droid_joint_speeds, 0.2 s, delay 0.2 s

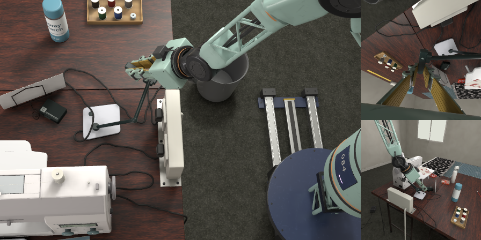R joints 18 38 123 28 -20 -14, 809 -306 204, 52 -33 -79, 56 83 1, 20. Torso joints 144. Camera 843 384 1566, -11 -35 -93, -99 7 9

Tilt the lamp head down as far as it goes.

[0.16, 0.02, 0.06, -1.23, -0.14, 1.27, 1.00, 0.000]
